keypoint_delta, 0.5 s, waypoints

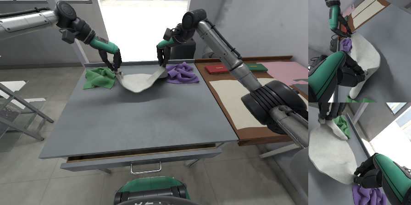R 49 297 492, 0 100 -1, -68 1 73, 0, tips 16 37 126, 23 53 126, 3 51 127, -13 47 122, -27 49 110. L -178 293 441, 0 100 0, -97 0 -25, 0, tips 13 -37 125, 19 -51 126, 4 -50 127, -12 -47 122, -28 -49 110. Base. Head -5 42. Camera 1264, 1 78 63, 100 -1 0

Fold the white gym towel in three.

R522441480498499501500499502t502527489i497485494m502492496r500500500l500500500 L485441484499501501500500500t504473489i502512495m501509496r500500500l500500500 B500500500 E500501
